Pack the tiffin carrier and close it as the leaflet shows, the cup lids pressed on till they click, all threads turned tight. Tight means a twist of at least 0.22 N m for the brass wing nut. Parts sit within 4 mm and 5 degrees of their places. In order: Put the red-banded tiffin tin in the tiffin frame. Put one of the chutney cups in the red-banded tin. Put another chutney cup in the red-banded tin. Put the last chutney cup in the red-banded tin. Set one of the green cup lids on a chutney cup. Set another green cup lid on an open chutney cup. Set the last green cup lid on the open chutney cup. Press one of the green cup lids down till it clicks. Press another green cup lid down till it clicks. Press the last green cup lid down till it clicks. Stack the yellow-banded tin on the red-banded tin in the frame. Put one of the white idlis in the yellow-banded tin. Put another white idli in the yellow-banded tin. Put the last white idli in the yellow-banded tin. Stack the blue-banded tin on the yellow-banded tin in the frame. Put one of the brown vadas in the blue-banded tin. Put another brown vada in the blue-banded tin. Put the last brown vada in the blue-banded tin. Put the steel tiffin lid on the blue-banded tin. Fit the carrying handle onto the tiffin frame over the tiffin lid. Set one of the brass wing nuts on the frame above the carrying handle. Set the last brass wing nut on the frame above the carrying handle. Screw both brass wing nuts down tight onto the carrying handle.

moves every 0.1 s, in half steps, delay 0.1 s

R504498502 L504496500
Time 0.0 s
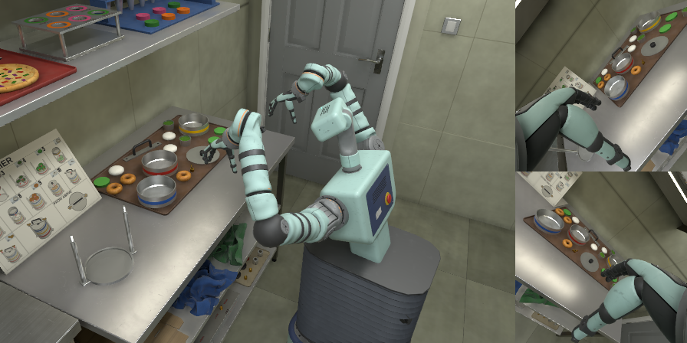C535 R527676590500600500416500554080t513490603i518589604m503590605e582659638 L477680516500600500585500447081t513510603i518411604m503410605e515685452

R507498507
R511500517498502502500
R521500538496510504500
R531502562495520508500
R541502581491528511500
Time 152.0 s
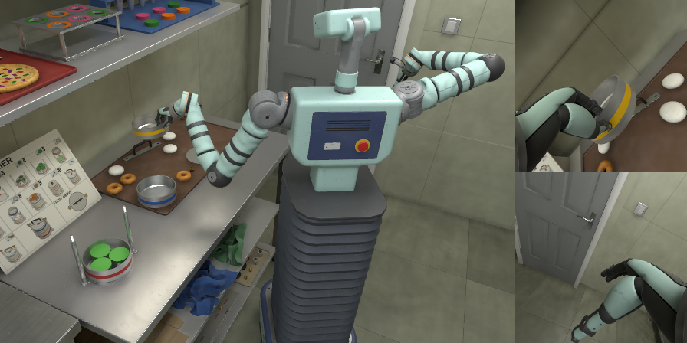C535 R656678677472594519556500583080t513490603i518589604m503590605e697622589 L413705615477597512587526458000t513463604i518454605m503454605e474716554

L470476400498444502500
L470476400498444502500
L470476400498444502500e499500516
L472476400498442502500e493496515
L472476400498442502500e487492515
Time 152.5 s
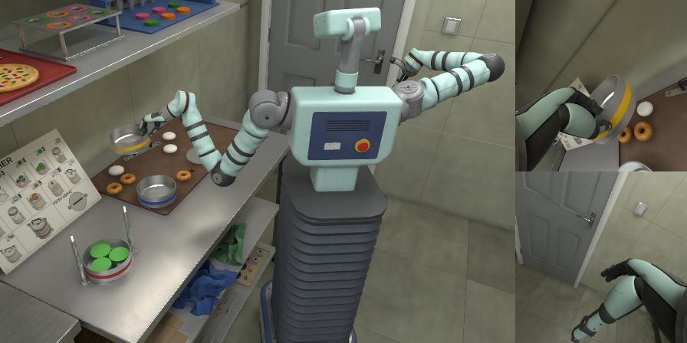C535 R656678677472594519556500583080t513490603i518589604m503590605e697622589 L404699588473596498596527507000t513463604i518454605m503454605e476718557

L472478398498442502500e483490513
L474478398498442502500e479488510
L476480398498444502500e474484504
L478480397496444502500t504465477m502517489e470482496
L482482397496446500500e469480490
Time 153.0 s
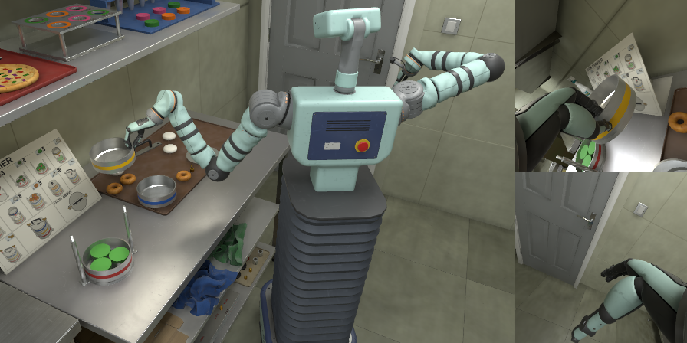C535 R656678677472594519556500583080t513490603i518589604m503590605e697622589 L397694559477596484578528556000t513463604i518454605m503454605e471714560

L482484395496448500500e469480486
L483486393496450502500e468478480
L485488393498450502500e468478474
L487488393498454500500e467474469
L489488393496458500500e471474462
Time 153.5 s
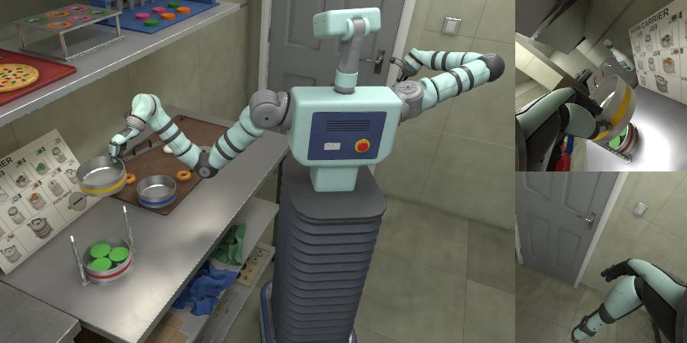C535 R656678677472594519556500583080t513490603i518589604m503590605e697622589 L393691530487596474543529586000t513463604i518454605m503454605e462708556

L491492392496460500500e473474458
L494496396496462500500e476474456
L497504408496468500500
L500512422498476500500
L504518450498488500500
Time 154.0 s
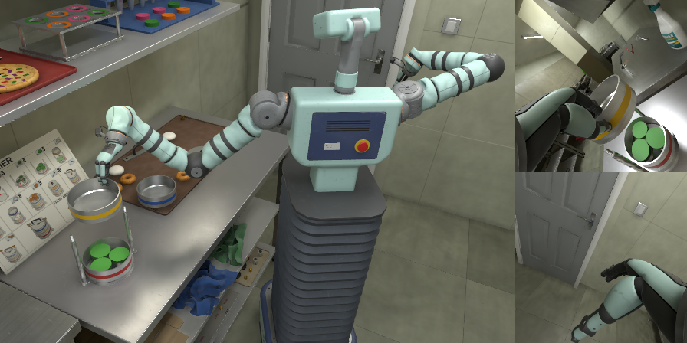C535 R656678677472594519556500583080t513490603i518589604m503590605e697622589 L391691503497595470512530595000t513463604i518454605m503454605e455701546

L506516473498494500500
L503508490
L502500498
hold
hold
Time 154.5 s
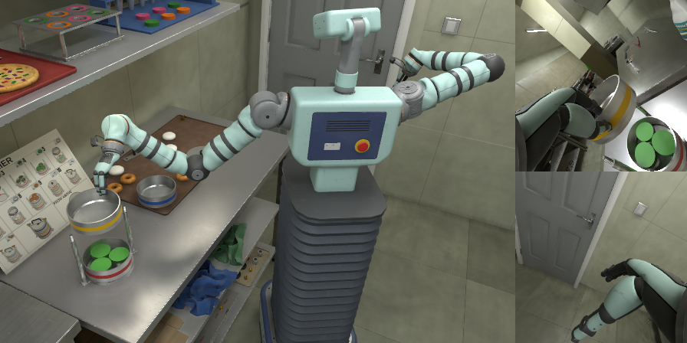C535 R656678677472594519556500583080t513490603i518589604m503590605e697622589 L392694497498595470507530595000t513463604i518454605m503454605e455701542

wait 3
L502496502
hold
Lt504465477i497528482m502518489
hold
hold
L504506500496500500500
